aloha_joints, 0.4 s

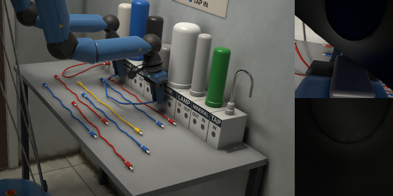R joints 5 7 86 1 -79 -4, 538 -249 52, 26 0 -97, -1 -100 0, 24. L joints -21 12 80 -5 -78 21, 540 59 52, 26 -1 -97, 0 -100 1, 22. Torso joints 737. Base. Camera -357 -1495 684, 52 77 -38, 84 -53 9
[-0.365, 0.211, 1.396, -0.082, -1.359, 0.369, 0.24, 0.084, 0.126, 1.507, 0.024, -1.375, -0.076, 0.26, 0.737, 0.000, 0.000, 0.000]

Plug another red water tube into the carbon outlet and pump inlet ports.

[-0.371, 0.191, 1.463, -0.082, -1.407, 0.371, 0.24, 0.087, 0.102, 1.576, 0.024, -1.419, -0.077, 0.23, 0.737, 0.000, 0.000, 0.000]
